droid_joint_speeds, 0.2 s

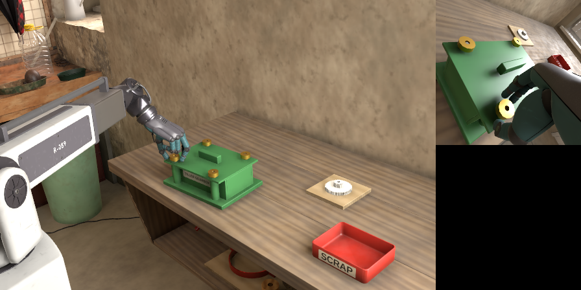R joints -22 85 149 -37 -85 93, 688 146 104, 2 1 -100, 38 -92 0, 36, tips 15 22 122, 24 73 123, 7 73 123, -8 31 78, -18 33 70. Torso joints 659. Base. Camera -257 -791 743, 70 57 -42, 60 -79 -7

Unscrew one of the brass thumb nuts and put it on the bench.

[-0.01, 0.01, 0.019, -0.01, -0.11, 0.12, 0.61, 0.000, 0.000, 0.000, 0.000, 0.000, 0.000, 0.000, 0.000, 0.000, 0.000, 0.000, 0.000, 0.000, 0.000, 0.000, 0.000, 0.000, 0.000, 0.00]
